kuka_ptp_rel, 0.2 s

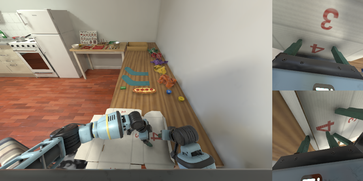R joints 4 4 -11 128 7 -98 17, 351 -176 52, 35 15 -92, 2 99 17, 54. L joints 59 12 -81 89 59 -64 -21, 367 -90 18, -2 -45 -89, 100 -5 0, 101. Torso joints 504. Base. Head 0 41. Camera 113 1 638, 75 0 -66, 0 -100 0

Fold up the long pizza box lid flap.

R: PTP_REL {A1 0.95, A2 1.11, A3 -0.83, A4 3.80, A5 -2.36, A6 -2.65, A7 -0.04}
R: GRIP(60.2)
L: PTP_REL {A1 -0.01, A2 -0.04, A3 -0.01, A4 -0.08, A5 0.02, A6 0.01, A7 -0.02}
L: GRIP(101.0)
